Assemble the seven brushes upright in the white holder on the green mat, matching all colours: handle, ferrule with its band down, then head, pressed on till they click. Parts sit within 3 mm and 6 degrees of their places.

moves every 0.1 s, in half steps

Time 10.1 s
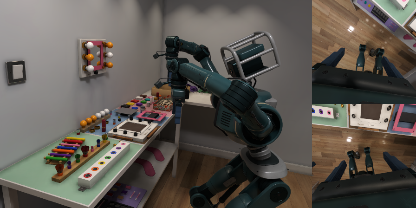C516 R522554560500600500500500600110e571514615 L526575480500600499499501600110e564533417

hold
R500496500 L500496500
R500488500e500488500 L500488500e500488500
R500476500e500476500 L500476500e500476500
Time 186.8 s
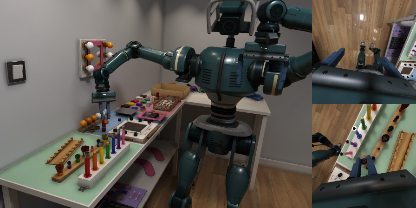C516 R445592513516594468409502459018e470515592 L584527430501600500412501547110e657485433

R507492384497466505500
R504496388506468510500
R504502388513468513500
R504504388515468516500
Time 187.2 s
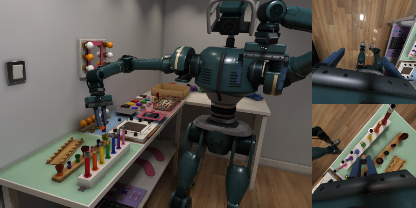C516 R446591489518595475421499439018e461535574 L584527430501600500412501547110e657485433

R504506388515468516500
R504506390514468518500
R502508396514468518500
R501510410513472515500
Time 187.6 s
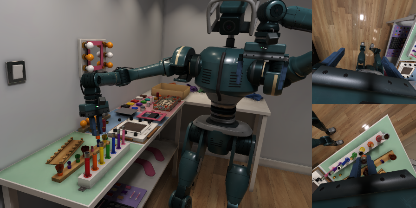C516 R446593467511599489437499422018e460546544 L584527430501600500412501547110e657485433

R501516436510482511500
R501522463505490505500
R500518484
hold
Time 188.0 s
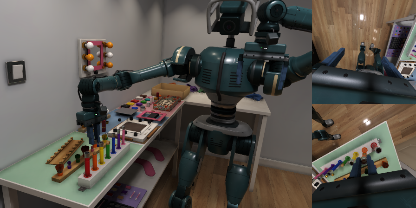C516 R446596457507600495445500417018e462547531 L584527430501600500412501547110e657485433

hold
hold
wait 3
R500512502
R499522504500500502500
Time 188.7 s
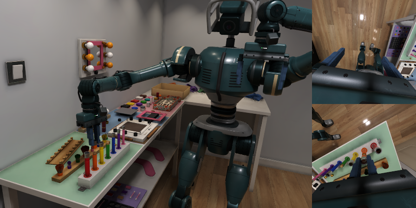C516 R446598457507600495445500417018e462548532 L584527430501600500412501547110e657485433

R500526502
R500520500
R500518500
R500516500
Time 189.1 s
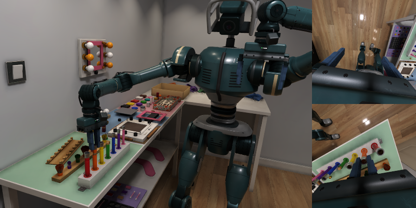C516 R446602458507600495445499417018e463549532 L584527430501600500412501547110e657485433

R500516500
R500514500
R500510500
hold
hold
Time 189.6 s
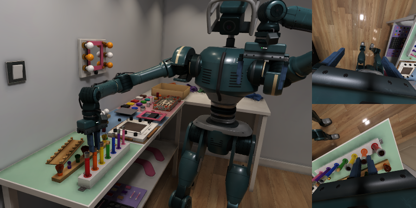C516 R446604458506600495445499417018e463550532 L584527430501600500412501547110e657485433

R500500500
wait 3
R500500500500500500510
R500500500500500500508
hold
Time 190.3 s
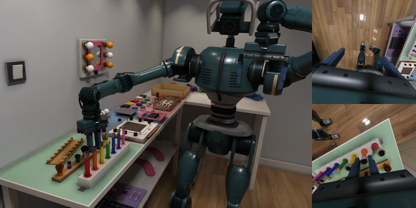C516 R446604458507600495445499417026e463550532 L584527430501600500412501547110e657485433

hold
hold
R500486500
R500468500
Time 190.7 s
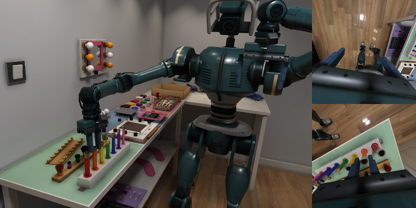C516 R446604458507600495445499417026e463550532 L584527430501600500412501547110e657485433

R498468500501500502500
R500482502505500505500
R500494502
R500498500
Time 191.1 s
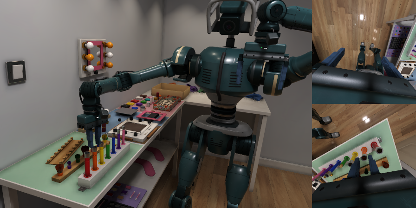C516 R446599458504600497445499417026e463548532 L584527430501600500412501547110e657485433

hold
R500500500500500500474
hold
hold
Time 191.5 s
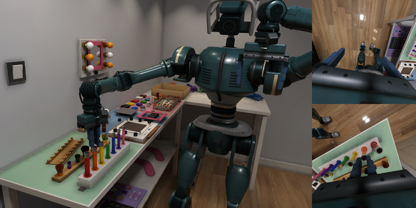C516 R446599458504600497445500417012e463548532 L584527430501600500412501547110e657485433

hold
hold
hold
hold
R500508500
